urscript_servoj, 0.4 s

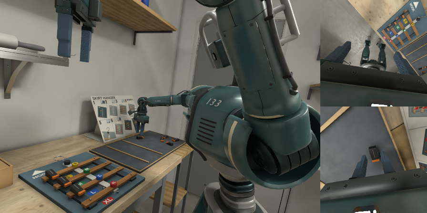R joints 95 96 -107 74 -87 78 -60, 302 -667 56, 0 1 -100, 62 -79 0, 35. L joints 147 11 -129 61 -32 102 -144, 467 113 454, 0 0 -100, 0 -100 0, 110. Torso joints 457. Base. Camera 317 542 425, -11 -98 -15, -99 9 13
servoj([1.6615, 1.6772, -1.8756, 1.2960, -1.5131, 1.3601, -1.0505]) # right
rq_move(174) # right
servoj([2.5714, 0.1967, -2.2544, 1.0733, -0.5631, 1.7779, -2.5120]) # left
rq_move(0) # left
set_torso([0.457])
set_base([0.000, 0.000, 0.0000])

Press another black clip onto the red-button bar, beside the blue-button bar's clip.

servoj([1.6035, 1.6466, -1.9341, 1.2694, -1.4633, 1.2521, -1.0594]) # right
